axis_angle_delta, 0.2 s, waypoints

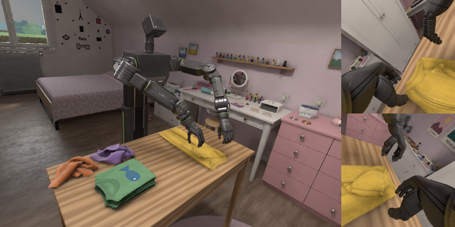R 611 -96 909, -1 0 -100, 86 51 0, 36, tips 12 15 104, 18 64 105, 3 64 105, -11 64 102, -23 65 92. L 674 61 906, 0 0 -100, -89 45 0, 36, tips 12 -15 104, 18 -63 105, 3 -63 105, -10 -64 102, -23 -66 92. Base. Camera 1100 -755 1387, -67 64 -37, 67 74 8

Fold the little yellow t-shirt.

right position: 4.0 0.9 -1.6; rotation: -0.07 -0.04 -1.00 5.5; gripper: 3.6; thumb: 0.0 0.0 0.0; index: 0.0 0.0 0.0; ring: 0.0 0.0 0.0; little: 0.0 0.0 0.0
left position: 1.0 0.4 -1.8; rotation: 0.04 -0.13 0.99 1.5; gripper: 3.6; thumb: 0.0 0.0 0.0; index: 0.0 0.0 0.0; middle: 0.0 0.1 0.0; ring: 0.0 0.1 0.0; little: 0.0 0.1 0.0
base: 0.0 0.0 0.0
